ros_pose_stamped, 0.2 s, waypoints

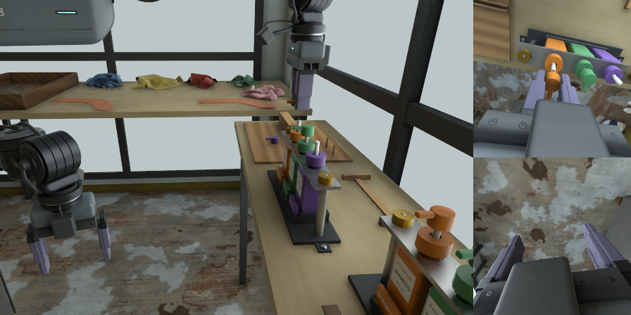R 391 24 751, 0 0 -100, 0 -100 0, 94. L 372 497 1003, 0 0 -100, 96 -28 -1, 24. Base. Camera 938 128 1163, -85 34 -40, 37 93 1
right_pose: {position: {x: 0.3914, y: 0.0237, z: 0.7506}, orientation: {x: 1.000, y: 0.000, z: 0.000, w: 0.000}}
right_gripper: {position: 0.0940}
left_pose: {position: {x: 0.3716, y: 0.4970, z: 1.0034}, orientation: {x: -0.801, y: -0.599, z: 0.001, w: 0.002}}
left_gripper: {position: 0.0239}
base: {forward: 0.0000, left: 0.0000, turn_left: 0.000}

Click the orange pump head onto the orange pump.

right_pose: {position: {x: 0.3910, y: 0.0238, z: 0.7507}, orientation: {x: 1.000, y: 0.000, z: 0.000, w: 0.000}}
left_pose: {position: {x: 0.3741, y: 0.4963, z: 1.0037}, orientation: {x: -0.807, y: -0.591, z: 0.001, w: 0.002}}
left_gripper: {position: 0.0130}
